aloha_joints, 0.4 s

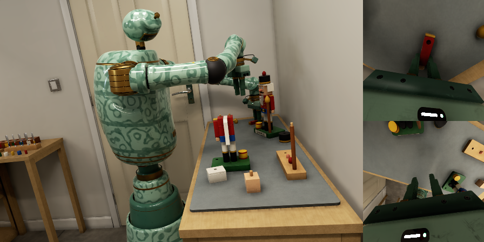R joints 92 -8 -71 72 129 -135 93, 462 93 1055, 0 0 -100, 56 -83 0, 30. L joints 75 49 -84 59 108 -86 -114, 553 438 825, 0 0 -100, -51 86 0, 19. Torso joints 327. Base. Camera 434 -1159 1255, -20 95 -23, 97 17 -15
[1.304, 0.853, -1.464, 1.025, 1.891, -1.509, -1.997, 0.18, 1.606, -0.135, -1.245, 1.253, 2.255, -2.363, 1.631, 0.27, 0.327, 0.000, 0.000, 0.000]

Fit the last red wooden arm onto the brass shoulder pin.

[1.367, 0.996, -1.484, 1.415, 1.881, -1.426, -1.553, 0.00, 1.614, 0.028, -1.286, 1.293, 2.316, -2.217, 1.919, 0.38, 0.327, 0.000, 0.000, 0.000]
